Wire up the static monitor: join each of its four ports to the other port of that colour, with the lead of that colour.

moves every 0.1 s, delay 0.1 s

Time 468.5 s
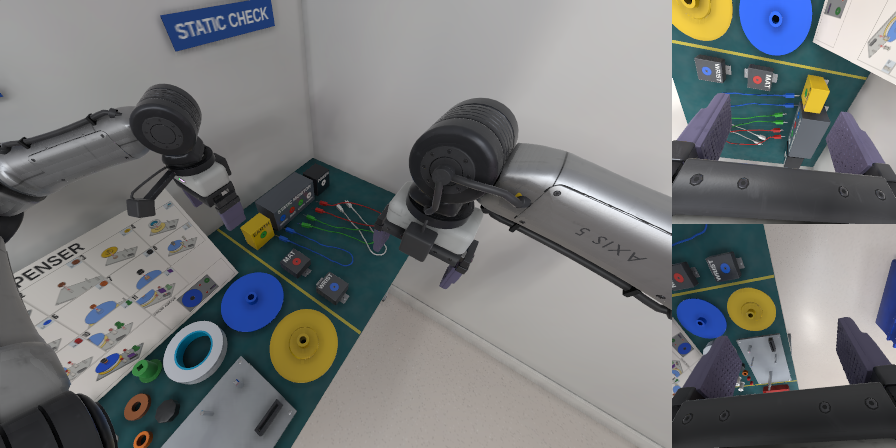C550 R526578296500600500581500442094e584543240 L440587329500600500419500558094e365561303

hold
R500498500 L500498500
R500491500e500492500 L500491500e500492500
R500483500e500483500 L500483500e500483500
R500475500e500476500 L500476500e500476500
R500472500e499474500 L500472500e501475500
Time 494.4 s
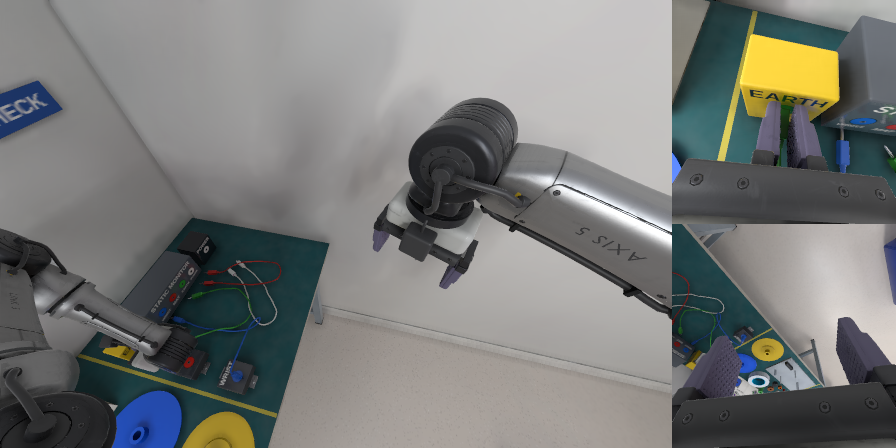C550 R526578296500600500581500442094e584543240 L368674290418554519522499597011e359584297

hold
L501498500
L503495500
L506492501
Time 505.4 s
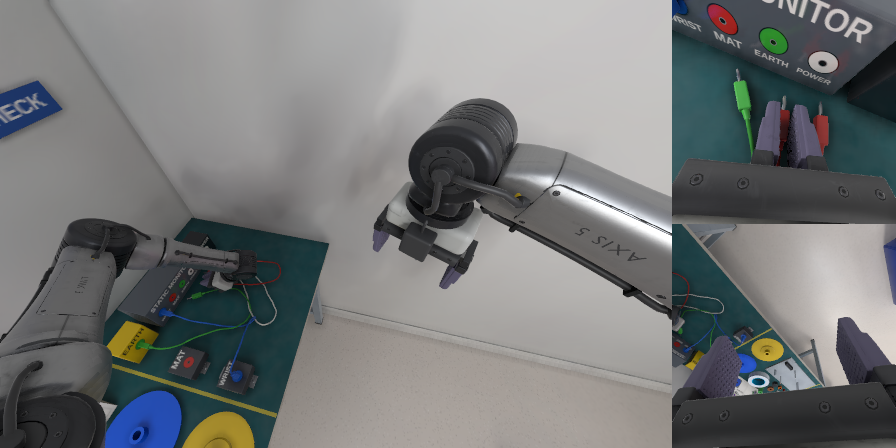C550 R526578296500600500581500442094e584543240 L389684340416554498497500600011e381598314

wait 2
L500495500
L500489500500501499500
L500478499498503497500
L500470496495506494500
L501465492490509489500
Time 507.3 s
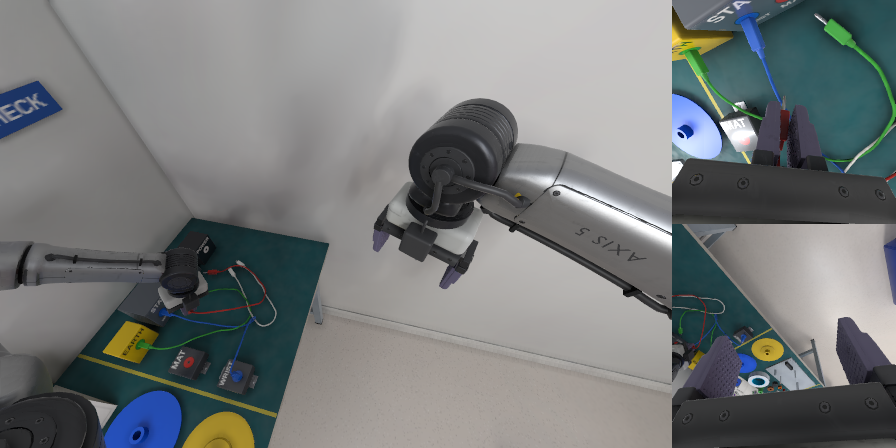C550 R526578296500600500581500442094e584543240 L394666310473595486570530565011e351570286

L506501469483517481500
L506501468484517481500
L506502467484517481500
L506502468484516482500
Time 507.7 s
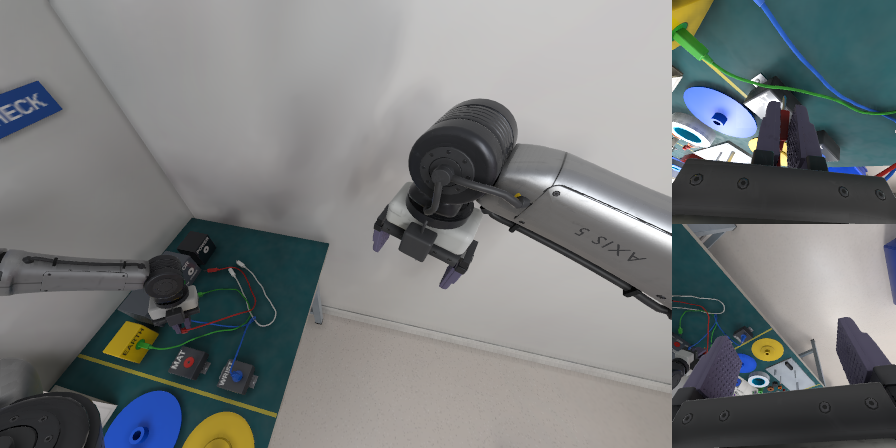C550 R526578296500600500581500442094e584543240 L396666297493594468590520539011e348567282

L506503470485515483500
L505506476489512486500
L503509483492508490500
L502509492496505495500
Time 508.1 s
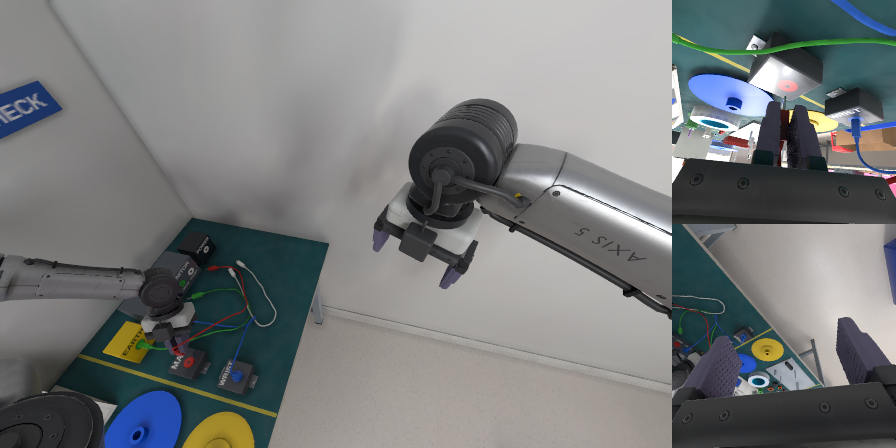C550 R526578296500600500581500442094e584543240 L399668285506586450598503517011e349567282

L501508498
L500504500
hold
hold
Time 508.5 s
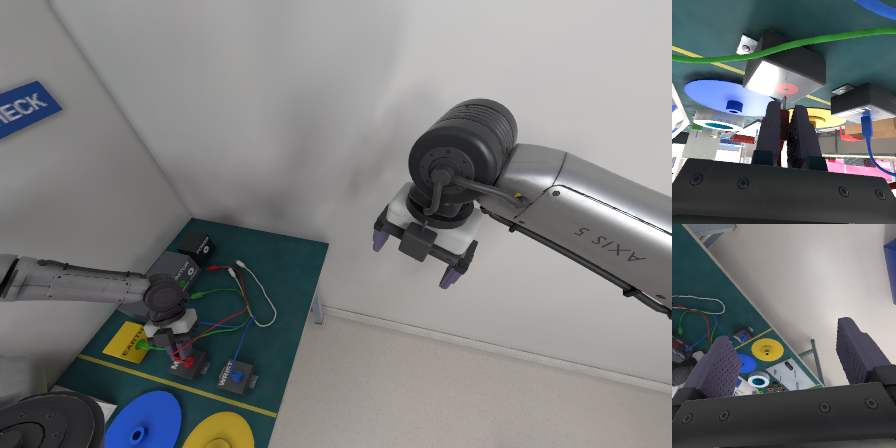C550 R526578296500600500581500442094e584543240 L399671283507584446599499513011e350569284

hold
L501502501
L502504501
L502506500
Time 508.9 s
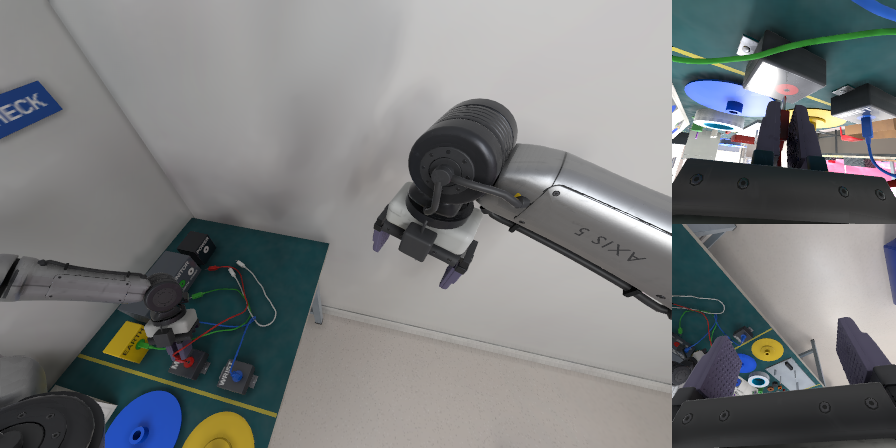C550 R526578296500600500581500442094e584543240 L399671283507584446599499513011e350569284

L501505500
L500505500
L499505500
hold
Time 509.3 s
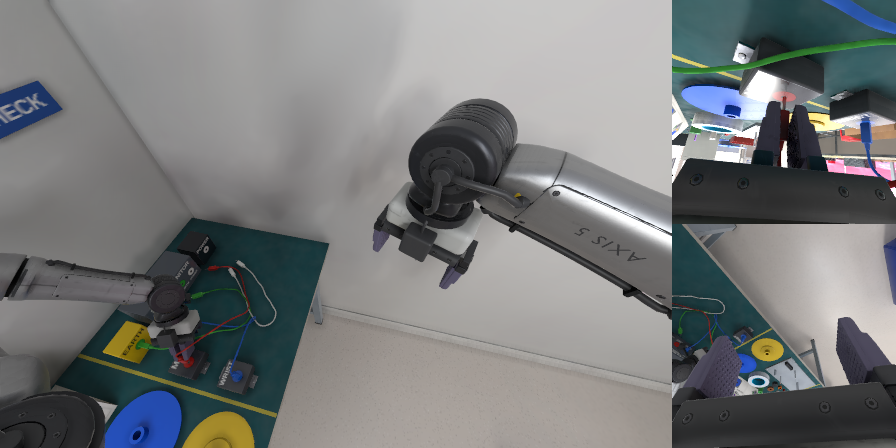C550 R526578296500600500581500442094e584543240 L400673283507584446599500513011e351570286

hold
hold
L500505501500500500500
L500510501
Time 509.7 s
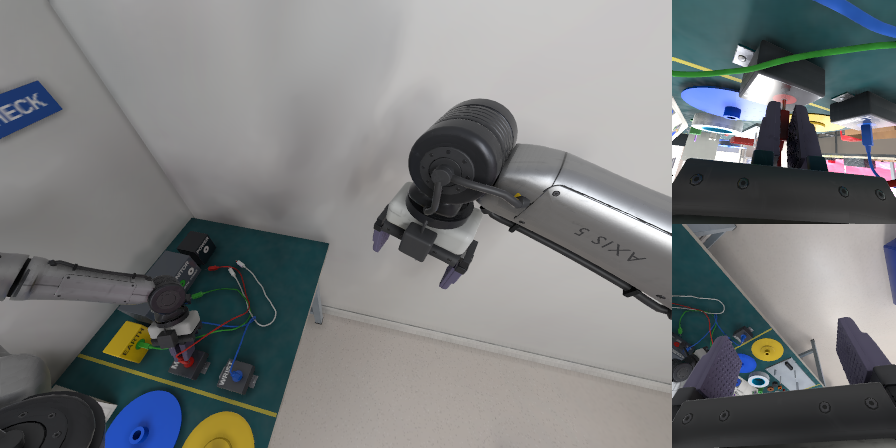C550 R526578296500600500581500442094e584543240 L400674283507584446599499513011e351570287

L500514500
L500514500
L500513500
hold
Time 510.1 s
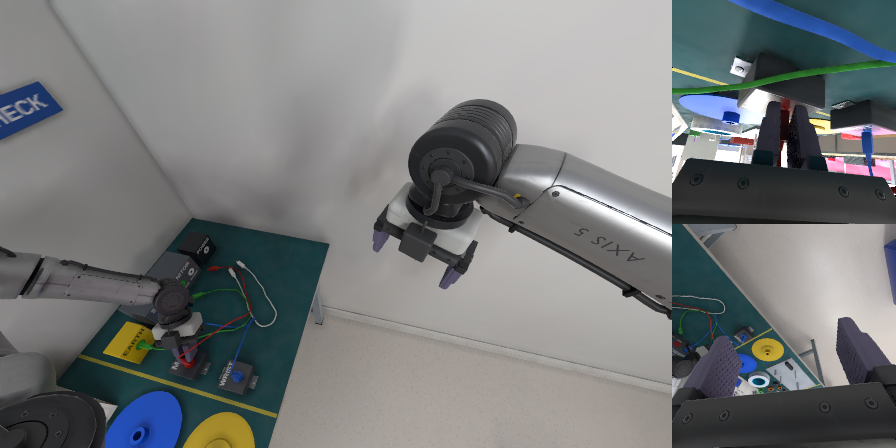C550 R525578296500600500581500442094e584543239 L400677283508583444599499513011e353573289

L500506500
L500503500
L500501500
L500499500
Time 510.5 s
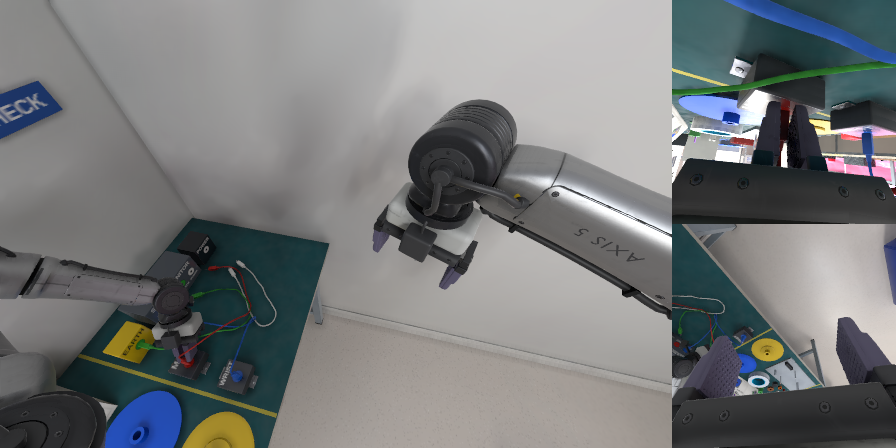C550 R526578296500600500581500442094e584543240 L400677283508583445599499513011e353572289

L500498500
hold
hold
L500498501500500500513
hold
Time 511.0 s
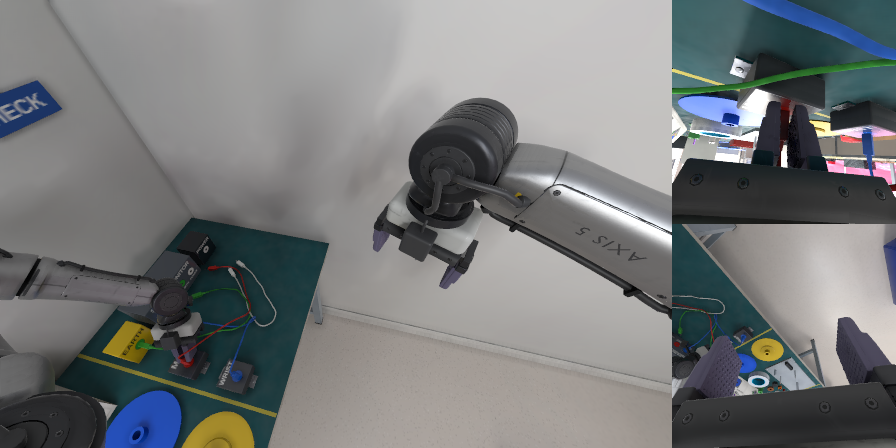C550 R526578296500600500581500442094e584543240 L400677283507584446599499513011e352572289

hold
hold
hold
hold
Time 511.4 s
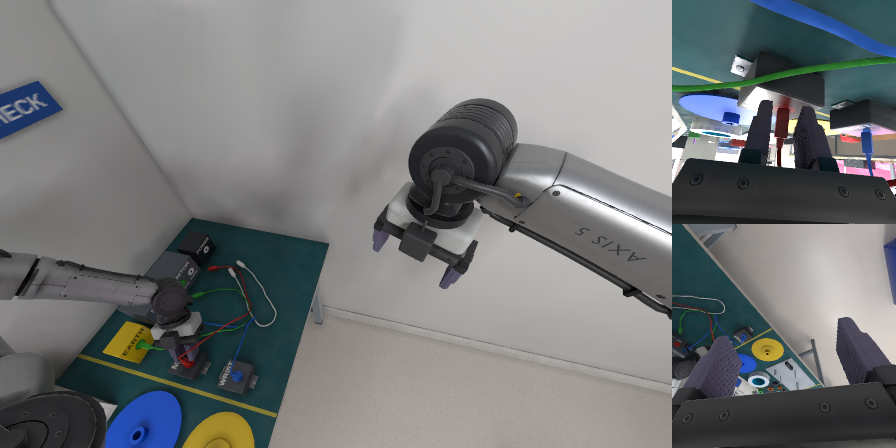C550 R526578296500600500581500442094e584543240 L400677283507584446599499513024e352572288

L500499501
L499495504
L499490509500499501500e496498494
L498485515e493497490
L496485519502496504512e496497491
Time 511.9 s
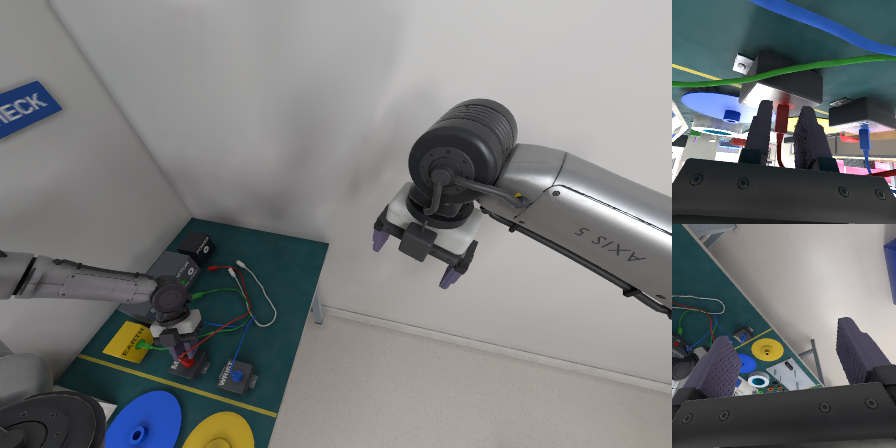C550 R526578296500600500581500442094e584543240 L399675285507584446599500513024e351571287

L495489521506491509500
L495496520509487515500
L495501520511483519500
L494504521512481521500
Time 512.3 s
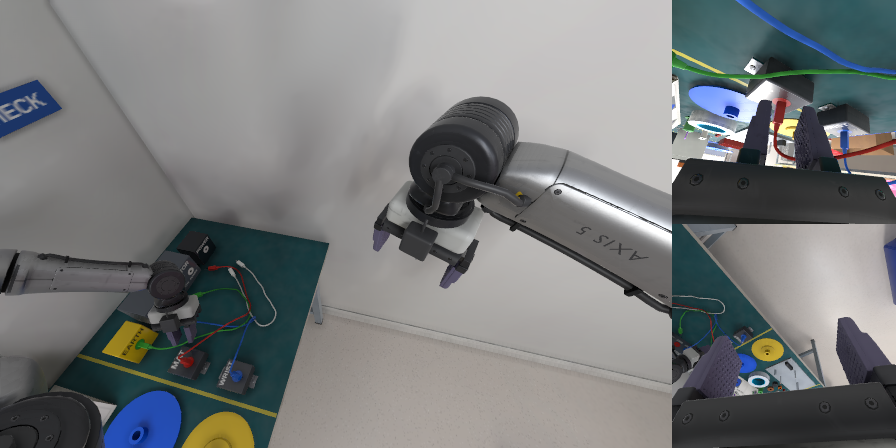C550 R526577296500600500581500442094e584543239 L398670293503588453596510524030e350569284

L493504521512481521500
L493503520512481521500
L493503520512480521500
L493503520513480521500
